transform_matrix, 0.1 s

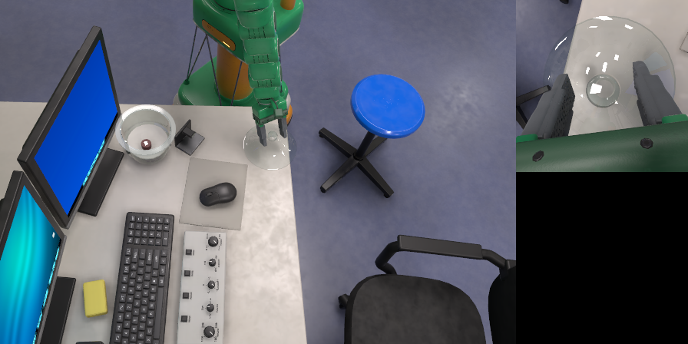R 347 445 64, 15 43 -89, 94 -33 0, 60. Camera 1081 852 1365, -41 -24 -88, -67 74 11
matrix: 0.299 0.942 0.152 0.347 0.836 -0.335 0.435 0.445 0.461 -0.003 -0.888 0.064; gripper: 0.060

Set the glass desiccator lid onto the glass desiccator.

matrix: 0.291 0.945 0.148 0.347 0.838 -0.327 0.436 0.445 0.461 -0.003 -0.888 0.063; gripper: 0.020
